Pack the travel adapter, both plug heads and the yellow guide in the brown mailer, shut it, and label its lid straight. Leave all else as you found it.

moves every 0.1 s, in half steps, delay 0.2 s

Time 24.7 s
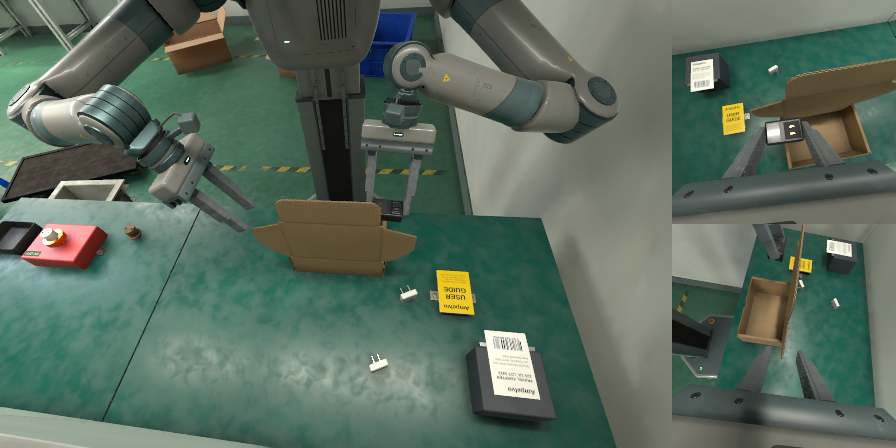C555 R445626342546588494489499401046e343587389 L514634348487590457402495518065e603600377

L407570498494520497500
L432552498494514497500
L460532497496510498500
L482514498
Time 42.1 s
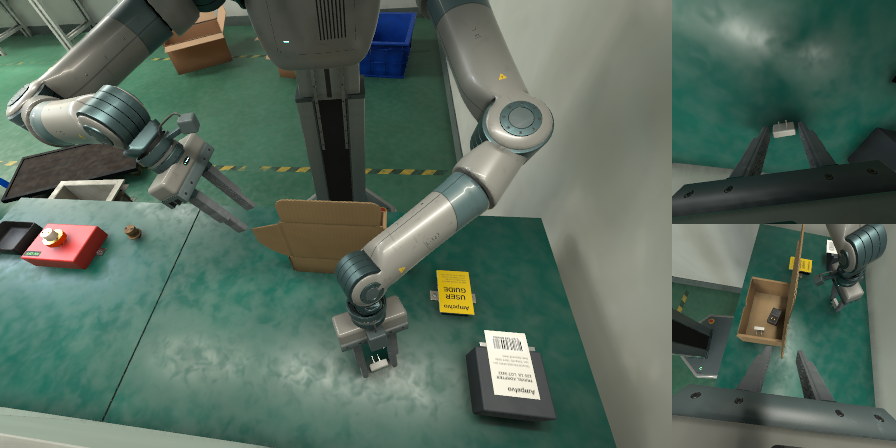C555 R445626342546588494489499401046e343587389 L509681281511594468595500531040e565590354

L500498502500500500490
L500498502500500500490
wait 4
L502462506
L503424512498502500500e525456490
L504380526498506500500
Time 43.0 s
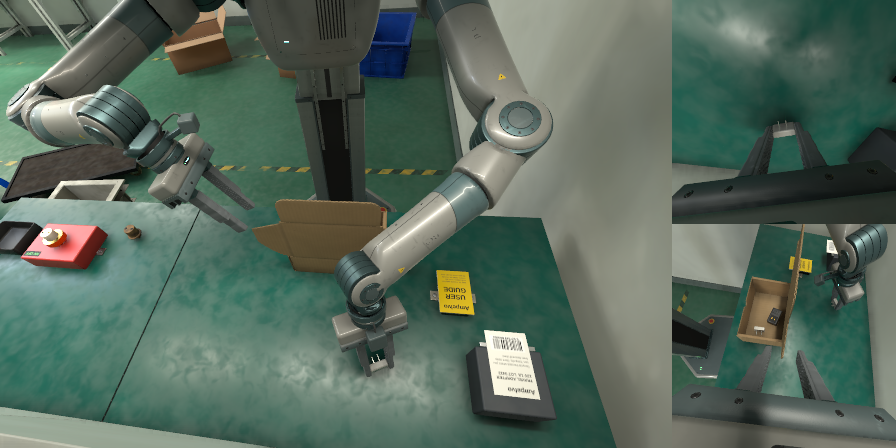C555 R445626342546588494489499401046e343587389 L509681281511594468595499531039e565590354

L504360546500510500500
L507348560502512500500
L506344566502512500500
L506344572502512500500
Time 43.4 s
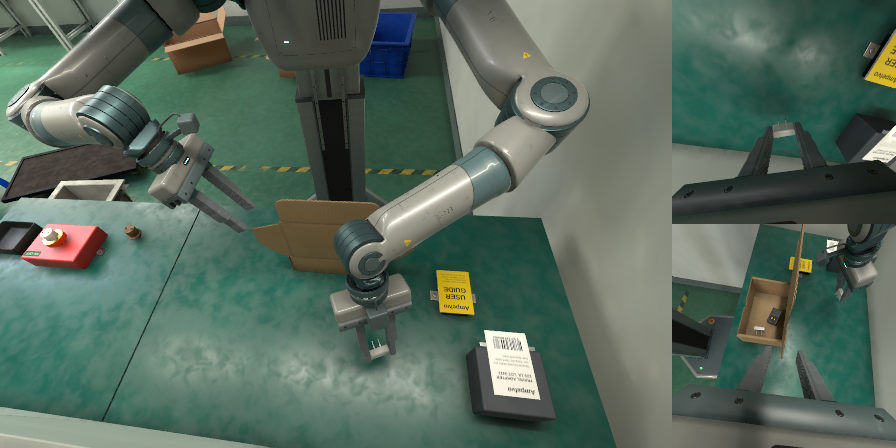C555 R445626342546588494489499401046e343587389 L509662286510594466596500527039e572581353

L502346576502512500500
L501350582502512500500e543414506
L499354588502512500500
L498358597502512500500
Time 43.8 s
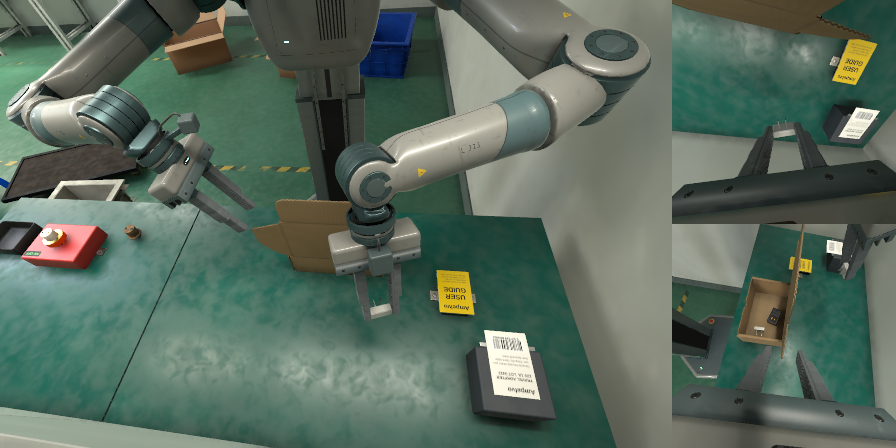C555 R445626342546588494489499401046e343587389 L510635297507594466598500520039e582567353

L495364607502512500500
L492376617502514498500
L488394621502512498500
L486422616502510498500
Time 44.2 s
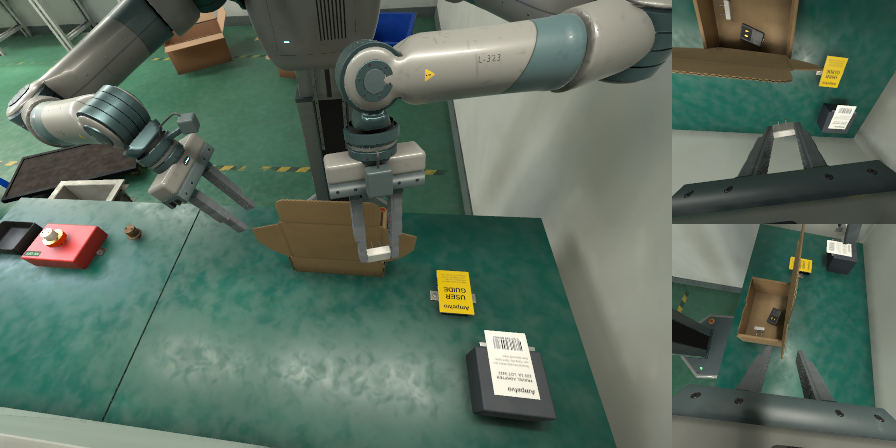C555 R445626342546588494489499401046e343587389 L509612314504594465599501513039e589553355

L485452604504508500500
L482482600504508500500
L478510600502508500500
L473552603502510500500
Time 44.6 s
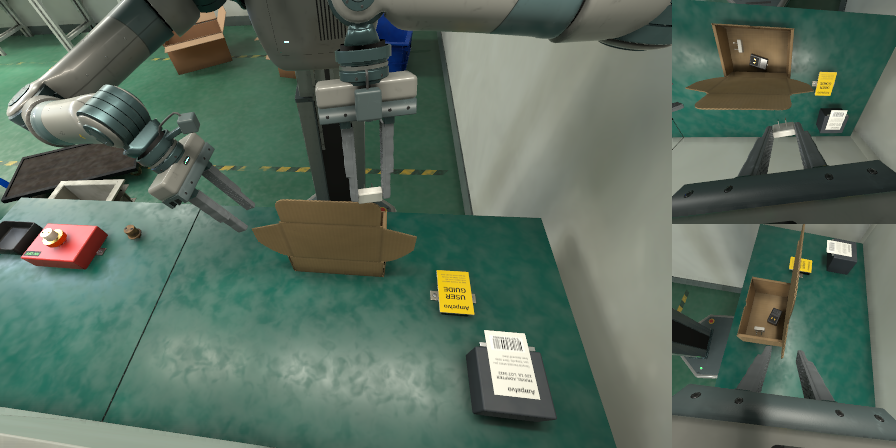C555 R445626343546588494489499401046e343587389 L506599332503594465600500507039e589544356

L469592603502512500500
L470624591502512500500
L470642573502512500500
L472652555500512502500
